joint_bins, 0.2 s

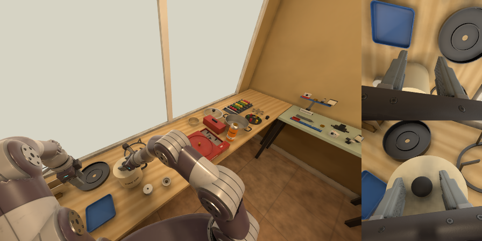R joints -37 29 36 80 121 23 40, 473 216 170, 35 68 -65, 89 -46 -1, 56. L joints 32 18 19 94 0 48 -99, 399 400 219, -1 0 -100, 92 39 0, 46. Torso joints 702. Base. Camera 26 -17 809, 75 -17 -63, -22 -98 0

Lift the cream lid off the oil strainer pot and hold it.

127 127 130 127 131 127 125 43 128 128 128 128 128 128 128 125 128 128 128 128
